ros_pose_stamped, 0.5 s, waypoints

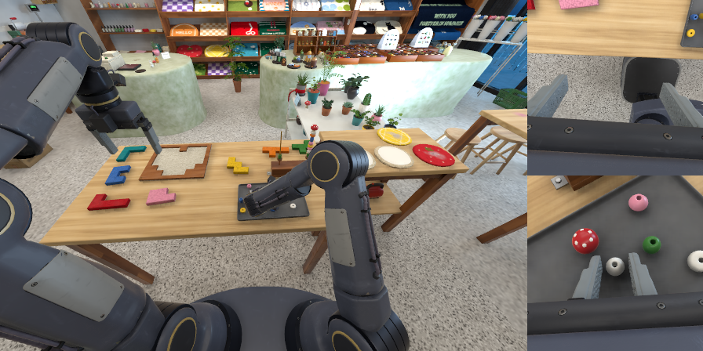R 531 -44 22, 64 -30 -71, -42 -91 0, 32. L 433 342 377, 0 0 -100, 0 -100 0, 110. Camera 53 1 670, 69 -1 -73, -1 -100 0
right_pose: {position: {x: 0.5307, y: -0.0439, z: 0.0217}, orientation: {x: 0.902, y: -0.200, z: 0.373, w: 0.082}}
right_gripper: {position: 0.0315}
left_pose: {position: {x: 0.4329, y: 0.3423, z: 0.3771}, orientation: {x: 1.000, y: 0.000, z: -0.001, w: 0.000}}
left_gripper: {position: 0.1100}

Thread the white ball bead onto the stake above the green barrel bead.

right_pose: {position: {x: 0.5304, y: -0.0435, z: 0.0223}, orientation: {x: 0.902, y: -0.200, z: 0.373, w: 0.082}}
right_gripper: {position: 0.0138}
left_pose: {position: {x: 0.4330, y: 0.3421, z: 0.3772}, orientation: {x: 1.000, y: 0.000, z: 0.000, w: 0.000}}
